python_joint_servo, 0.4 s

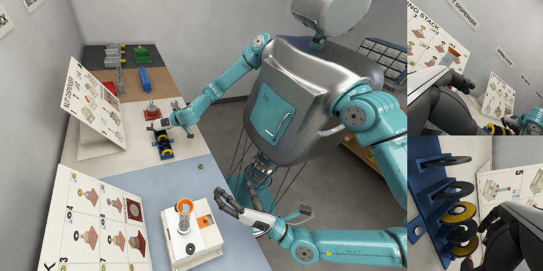R joints 40 17 -50 91 -20 -98 24, 535 -235 44, 0 -70 -71, 100 -1 1, 32, tips 15 14 109, 16 80 109, 6 44 74. L joints -1 68 -31 106 17 38 112, 393 223 155, 3 -100 -6, -98 -2 -21, 96, tips 15 12 123, 21 -106 124, 4 -106 125. Torso joints 346. Base. Camera 631 441 641, -32 -65 -69, -93 36 10
right.servo_j([0.693, 0.294, -0.879, 1.593, -0.352, -1.714, 0.418])
right.gripper.move(0.032)
right.move_thumb(0.015, 0.014, 0.109)
right.move_index(0.016, 0.080, 0.109)
right.move_middle(0.006, 0.044, 0.074)
left.servo_j([-0.012, 1.192, -0.542, 1.853, 0.298, 0.659, 1.956])
left.gripper.move(0.096)
left.move_thumb(0.015, 0.012, 0.123)
left.move_index(0.021, -0.106, 0.124)
left.move_middle(0.004, -0.106, 0.125)
torso.move(0.346)
base.move(0.000, 0.000, 0.000)

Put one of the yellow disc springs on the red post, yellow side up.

right.servo_j([0.675, 0.287, -0.886, 1.551, -0.365, -1.674, 0.446])
right.gripper.move(0.033)
right.move_index(0.015, 0.080, 0.109)
